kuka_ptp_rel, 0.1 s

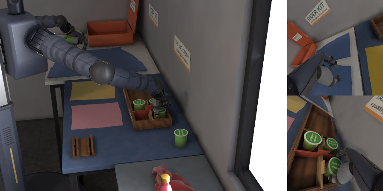R joints 48 79 -75 85 115 -29 -47, 500 -469 58, 4 1 -100, 86 50 4, 48, tips 15 15 124, 24 78 125, 6 77 125, -10 43 56, -22 42 51. L joints 50 65 -57 119 45 -70 54, 518 280 172, 0 0 -100, -100 0 0, 22, tips 15 -28 124, 24 -66 125, 7 -65 125, -10 -40 66, -22 -39 59. Torso joints 721. Base. Camera -604 -1697 960, 57 69 -44, 77 -64 -1

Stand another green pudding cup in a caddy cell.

R: GRIP(33.7)
R: SET_thumb({thumb_x 0.5, thumb_y -7.5, thumb_z 1.0})
R: SET_index({index_x -0.2, index_y 3.9, index_z 0.5})
R: SET_middle({middle_x 0.0, middle_y 2.9, middle_z 0.7})
L: GRIP(22.2)
